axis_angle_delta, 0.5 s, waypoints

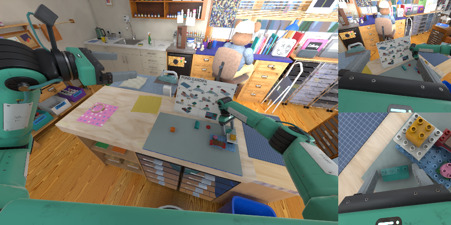R 649 -385 35, -41 -29 -86, -58 82 0, 80. L 484 170 552, 72 -65 -26, -69 -70 -17, 110. Base. Camera 138 5 696, 71 4 -70, 6 -100 0

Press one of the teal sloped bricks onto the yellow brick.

right position: 0.0 -0.1 0.0; rotation: -0.04 -0.99 0.13 0.2; gripper: 3.6
left position: 0.0 0.0 0.0
base: 0.0 0.0 0.0
